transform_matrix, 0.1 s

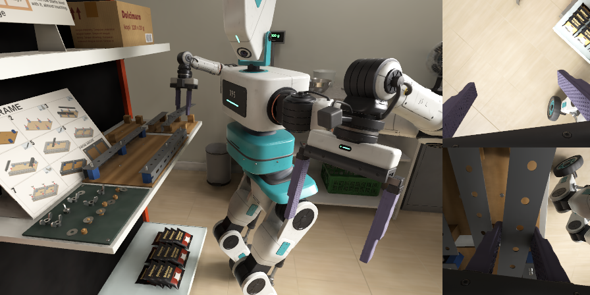R 236 -417 84, 16 19 -97, -76 65 0, 42. L 209 544 121, 25 9 -96, 36 -93 0, 128. Base. Camera 500 806 435, -33 -86 -40, -93 36 -1
right matrix: -0.630 -0.760 0.159 0.236 -0.737 0.650 0.186 -0.417 -0.244 0.000 -0.970 0.084; gripper: 0.042
left matrix: 0.899 0.362 0.246 0.209 0.350 -0.932 0.094 0.544 0.263 0.001 -0.965 0.121; gripper: 0.128
base: 0.000 0.000 0.000

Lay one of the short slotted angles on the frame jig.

right matrix: -0.737 -0.649 0.186 0.255 -0.630 0.761 0.158 -0.402 -0.244 0.000 -0.970 0.084; gripper: 0.032
left matrix: 0.899 0.361 0.248 0.208 0.349 -0.932 0.093 0.544 0.265 0.003 -0.964 0.120
